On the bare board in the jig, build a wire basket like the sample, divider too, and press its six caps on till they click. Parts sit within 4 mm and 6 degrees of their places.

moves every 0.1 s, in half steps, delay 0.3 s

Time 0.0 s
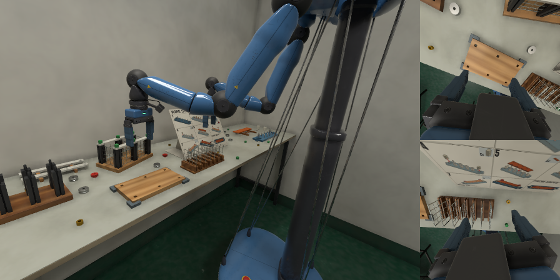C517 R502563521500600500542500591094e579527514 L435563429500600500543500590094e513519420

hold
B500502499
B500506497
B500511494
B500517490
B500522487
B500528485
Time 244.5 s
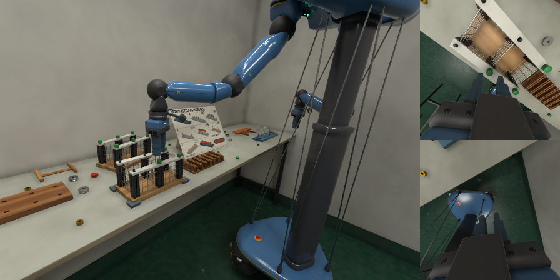C517 R659572588500600500582500557019e686528514 L455570421500600500519500598032e523504463

B508494500
B516487500
B523481500
B530475500
B535472499
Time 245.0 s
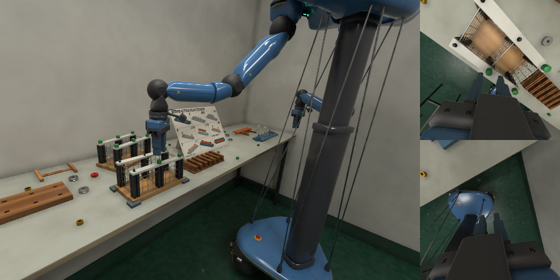C517 R660572589500600501582499557019e687528515 L455570422500600500519500598032e524503464

B539469499
B539468500
B539468500
B536470500
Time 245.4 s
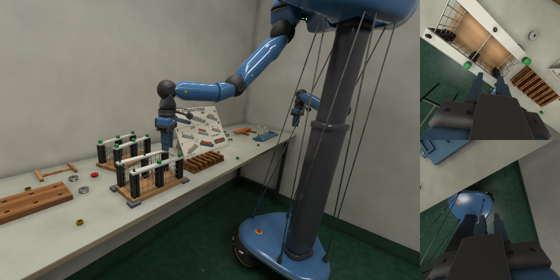C517 R666572605500600501582500557019e692528531 L461570438500600500519500598032e529503480

B533473500
B527478500
B520484499
B512490499
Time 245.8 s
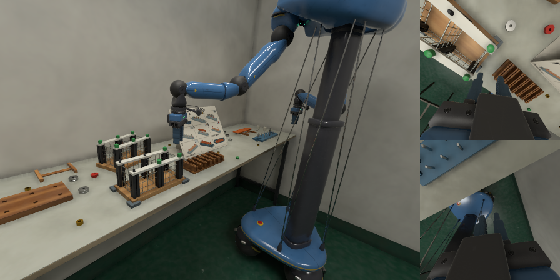C517 R673572626500600500582500557019e700528551 L468569460500600499519501598032e537504500

hold
hold
hold
hold
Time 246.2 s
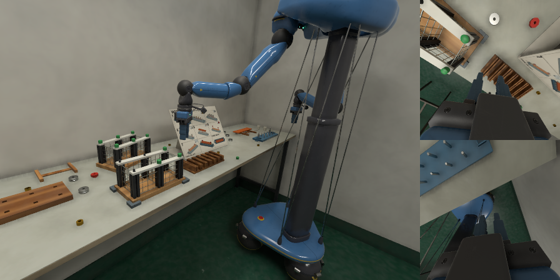C517 R678572638500600500582500557019e704528563 L473569472500600499519501598032e541504512

hold
hold
hold
hold
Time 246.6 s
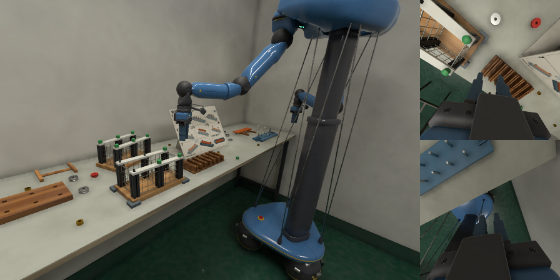C517 R677572636500600501582499557019e704528563 L472570470500600500519500598032e541504512

hold
hold
L509500516500502500500
L519498539
